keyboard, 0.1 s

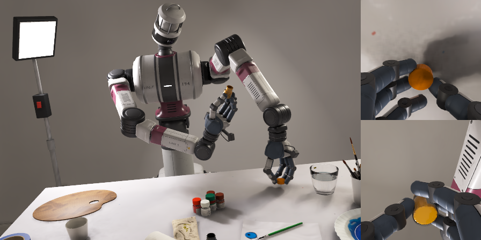R 144 213 1206, 40 -87 -29, 77 14 62, 19, tips 0 -15 143, 23 -2 142, 0 22 147, -23 16 147. L 302 519 1164, -1 100 0, -94 -1 -34, 17, tips 0 17 145, 23 -14 146, 0 -17 146, -23 2 143. Camera 550, -2 22 97, 99 10 0

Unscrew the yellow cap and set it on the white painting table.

R> x15 L> f4 x15 thumb 0 3 1 index 0 -2 1 middle 0 -2 0 ring 0 -2 1
